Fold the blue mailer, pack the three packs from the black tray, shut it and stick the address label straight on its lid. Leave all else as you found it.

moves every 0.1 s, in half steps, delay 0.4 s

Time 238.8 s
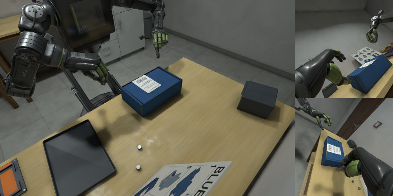C544 R452595373525597508592474528000t514542622i521552626m504550626r487551622l473553609e368604379 L506608442502543410500590543062t515492624i524415625m506414625r490459565l479461560e510592568

Rm500499500
R498498500
R490498503500502500500t500493502i500506501m500507501r500507501l498507502
R480494507500504500500t500478503i501518502m500520502r500517502l500515503
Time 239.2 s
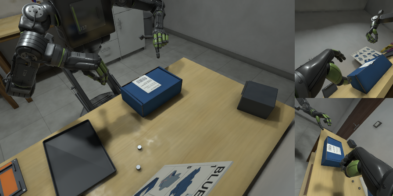C544 R452595373525597507592474528000t514542622i521552625m504550625r487551622l473553609e367604379 L506608442502543410500590543062t515492624i524415625m506414625r490459565l479461560e510592568

R473492511500506500500t500468502i501527501m500530501r500527501l500525502
R473492513500506500500t500473500i500527499m500529499r501528499l500524500
R475494513500506500500t501484499i499518498l500516499
R475494511500508500500l501510498
R475492511500508500500m500503500l501507498
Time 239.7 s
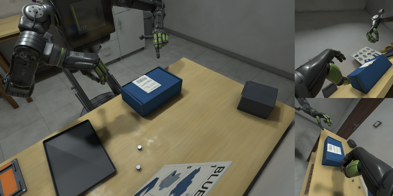C544 R449594374525597507593474526017t514530625i522562627m504561626r487562623l472563612e364604380 L506608442502543410500590543062t515492624i524415625m506414625r490459565l479461560e510592568

R477492511500506500500
R486494507500504500500
hold
R498500500
